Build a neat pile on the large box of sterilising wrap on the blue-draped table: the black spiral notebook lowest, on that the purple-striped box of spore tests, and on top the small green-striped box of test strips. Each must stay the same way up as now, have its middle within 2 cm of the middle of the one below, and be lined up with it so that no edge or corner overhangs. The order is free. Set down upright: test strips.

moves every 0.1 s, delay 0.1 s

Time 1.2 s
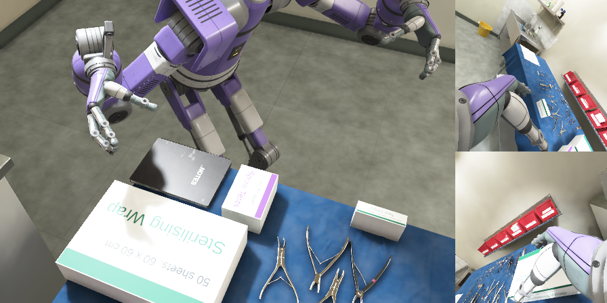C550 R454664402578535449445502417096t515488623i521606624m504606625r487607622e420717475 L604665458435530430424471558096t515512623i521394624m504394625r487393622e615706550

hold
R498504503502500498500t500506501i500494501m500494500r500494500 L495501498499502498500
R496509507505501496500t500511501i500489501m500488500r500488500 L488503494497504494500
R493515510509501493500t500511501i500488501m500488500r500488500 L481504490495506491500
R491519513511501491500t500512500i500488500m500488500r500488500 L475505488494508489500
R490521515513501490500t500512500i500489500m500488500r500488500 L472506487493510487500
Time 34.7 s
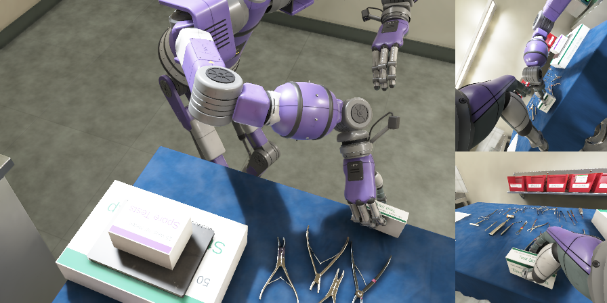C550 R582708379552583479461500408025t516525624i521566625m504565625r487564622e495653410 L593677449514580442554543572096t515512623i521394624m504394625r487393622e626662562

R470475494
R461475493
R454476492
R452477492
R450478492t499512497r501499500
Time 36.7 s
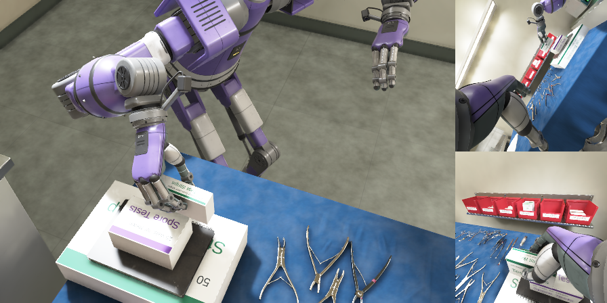C550 R478670362552583479461500408025t515525624i520566625m504565625r488565622e418674436 L593677449514580442554543572096t515512623i521394624m504394625r487393622e626662562

R466506494
R476508496
R488507498
R496507499
R499504500
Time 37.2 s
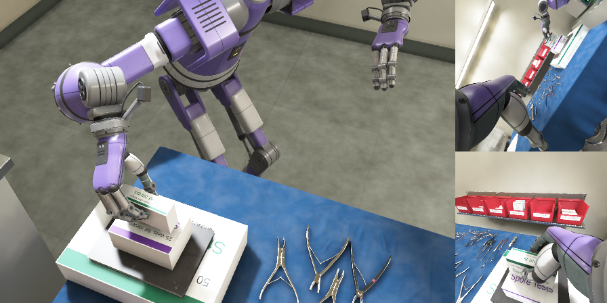C550 R464673360552583479462500408025t515525624i520566625m504565625r488565622e414680443 L593677449514580442554543572096t515512623i521394624m504394625r487393622e626662562

hold
hold
hold
R500503499500499500500
R500506499500497500500
R500508500500497500500
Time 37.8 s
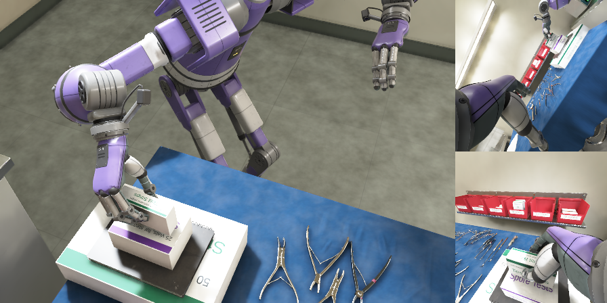C550 R464675360552583479462500407025t515525624i520566625m504565625r488565622e414681443 L593677449514580442554543572096t515512623i521394624m504394625r487393622e626662562

R500508500500498500500t499509498i500495499
R500506500t500503500i500498500m500499500r500499500
Rt500499500i500501500m500501500r500501500
R500503500t500499500i500502500m500502500r500502500
Rt500499500i500502500m500503500r500503500
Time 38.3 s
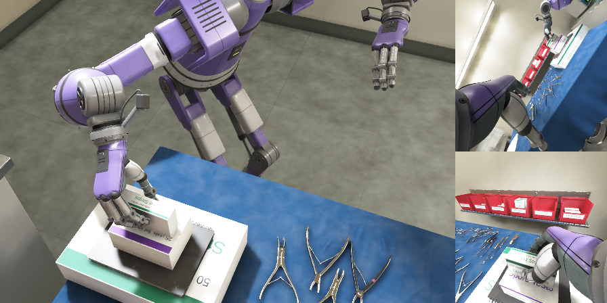C550 R464678360552583480465500406027t515524625i521566626m504566625r488565622e414682445 L593677449514580442554543572096t515512623i521394624m504394625r487393622e626662562

Rt500498500i500503500m500503500r500503500
Rt500495500i500506500m500507500r500507500
Rt500492500i500509500m500509500r500511500
Rt500495500
hold
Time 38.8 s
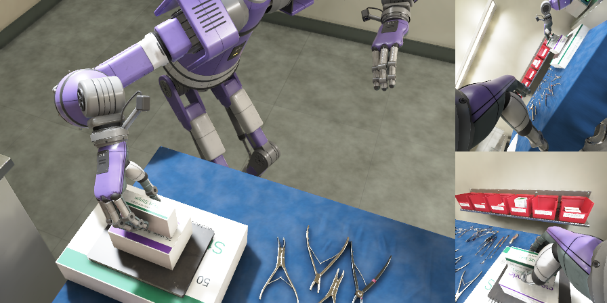C550 R464678360552583480465500406039t515519625i521573625m504573625r488573622e414683445 L593677449514580442554543572096t515512623i521394624m504394625r487393622e626662562

Rt500501500i501500500m500499500r500500499
R498494500t500496500i500504500m500504500r500504500
R496485501t500490500i500510500m500510500r500510500
R496478504t500484500i500515500m500516500r500515500
R495473507t500483500i500517500m500517500r500516500
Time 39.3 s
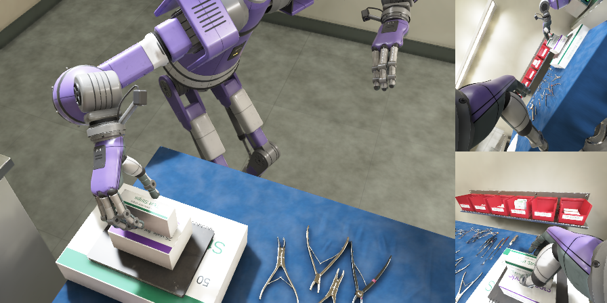C550 R463674360552583480465500406057t515511625i521583626m504583626r488584622e414682444 L593677449514580442554543572096t515512623i521394624m504394625r487393622e626662562

R496473514
R499475524
R502480535
R504483544
R505487545e496503507
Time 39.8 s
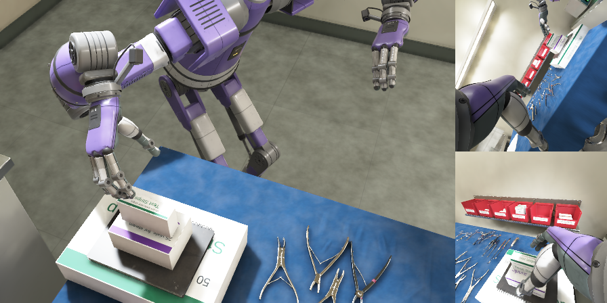C550 R462661373552583480465500406086t515496625i521597626m504597625r488597622e415680442 L593677449514580442554543572096t515512623i521394624m504394625r487393622e626662562

R505490540e496501506
R505493532e499502501
R503495522
R502497511
R501499504
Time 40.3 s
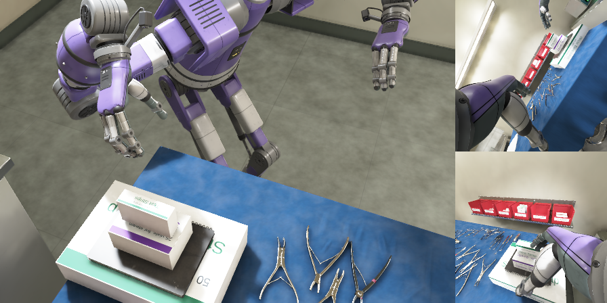C550 R464657390552583480464500407086t515496625i521597626m504597625r488597622e414681444 L593677449514580442554543572096t515512623i521394624m504394625r487393622e626662562

hold
hold
hold
hold
hold
